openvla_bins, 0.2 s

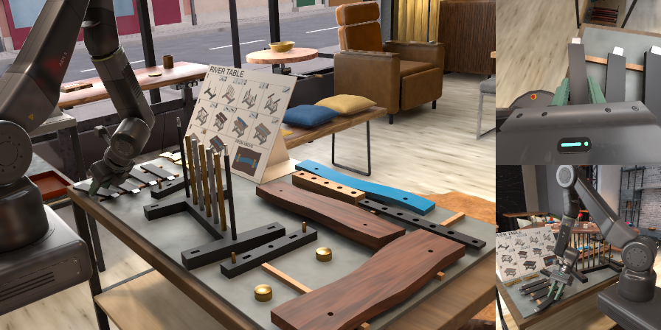R -399 62 1350, -52 56 64, 57 -33 75, 33. Base. Camera 532, -8 -93 -35

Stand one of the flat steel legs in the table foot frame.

128 118 124 128 128 128 1 128 128 128
